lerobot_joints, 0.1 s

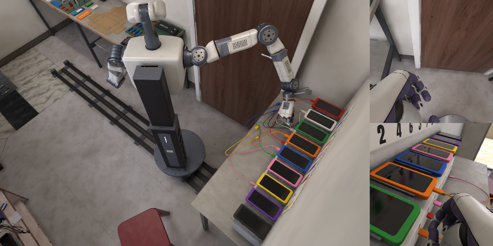R joints 134 68 111 83 -35 35 -13, -85 -752 918, -23 -40 -89, -87 49 0, 0, tips 16 44 103, 20 50 106, 7 45 63, -10 42 56, -22 42 51. L joints 15 27 -27 126 52 -96 54, 364 63 946, -51 -44 -74, -86 21 46, 14, tips 17 -26 106, 17 -67 108, 7 -43 74, -10 -40 66, -21 -39 60. Torso joints 768. Base. Camera -869 -352 2104, 53 15 -84, 12 -99 -10
{"right_j1.pos": 134.1, "right_j2.pos": 67.8, "right_j3.pos": 111.5, "right_j4.pos": 82.5, "right_j5.pos": -35.0, "right_j6.pos": 34.7, "right_j7.pos": -13.0, "right_grip.pos": 0, "right_thumb_x.pos": 16.0, "right_thumb_y.pos": 43.6, "right_thumb_z.pos": 103.4, "right_index_x.pos": 19.5, "right_index_y.pos": 50.1, "right_index_z.pos": 106.3, "right_middle_x.pos": 6.7, "right_middle_y.pos": 45.2, "right_middle_z.pos": 62.9, "right_ring_x.pos": -10.1, "right_ring_y.pos": 42.0, "right_ring_z.pos": 56.1, "right_little_x.pos": -21.9, "right_little_y.pos": 41.6, "right_little_z.pos": 50.7, "left_j1.pos": 14.7, "left_j2.pos": 27.1, "left_j3.pos": -27.0, "left_j4.pos": 126.2, "left_j5.pos": 51.9, "left_j6.pos": -96.3, "left_j7.pos": 54.3, "left_grip.pos": 15, "left_thumb_x.pos": 17.1, "left_thumb_y.pos": -26.2, "left_thumb_z.pos": 106.2, "left_index_x.pos": 17.2, "left_index_y.pos": -67.3, "left_index_z.pos": 107.8, "left_middle_x.pos": 6.5, "left_middle_y.pos": -43.2, "left_middle_z.pos": 74.4, "left_ring_x.pos": -9.7, "left_ring_y.pos": -39.9, "left_ring_z.pos": 65.9, "left_little_x.pos": -21.3, "left_little_y.pos": -38.8, "left_little_z.pos": 59.7, "t1.pos": 767.6, "forward.pos": 0.0, "left.pos": 0.0, "turn_left.pos": 0.0}

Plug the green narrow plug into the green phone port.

{"right_j1.pos": 137.9, "right_j2.pos": 68.7, "right_j3.pos": 109.0, "right_j4.pos": 80.4, "right_j5.pos": -31.8, "right_j6.pos": 38.0, "right_j7.pos": -17.4, "right_grip.pos": 0, "right_thumb_x.pos": 22.4, "right_thumb_y.pos": 66.7, "right_thumb_z.pos": 84.1, "right_index_x.pos": 25.5, "right_index_y.pos": 26.1, "right_index_z.pos": 84.8, "right_middle_x.pos": 6.7, "right_middle_y.pos": 44.8, "right_middle_z.pos": 63.5, "right_ring_x.pos": -10.7, "right_ring_y.pos": 42.5, "right_ring_z.pos": 55.6, "right_little_x.pos": -21.4, "right_little_y.pos": 41.2, "right_little_z.pos": 50.9, "left_j1.pos": 14.8, "left_j2.pos": 27.1, "left_j3.pos": -27.0, "left_j4.pos": 126.2, "left_j5.pos": 51.9, "left_j6.pos": -96.4, "left_j7.pos": 54.4, "left_grip.pos": 15, "left_thumb_x.pos": 17.1, "left_thumb_y.pos": -25.6, "left_thumb_z.pos": 106.8, "left_index_x.pos": 17.1, "left_index_y.pos": -67.2, "left_index_z.pos": 107.9, "left_middle_x.pos": 6.6, "left_middle_y.pos": -43.3, "left_middle_z.pos": 74.6, "left_ring_x.pos": -9.7, "left_ring_y.pos": -39.9, "left_ring_z.pos": 65.9, "left_little_x.pos": -20.8, "left_little_y.pos": -38.8, "left_little_z.pos": 59.1, "t1.pos": 767.6, "forward.pos": 0.0, "left.pos": 0.0, "turn_left.pos": 0.0}
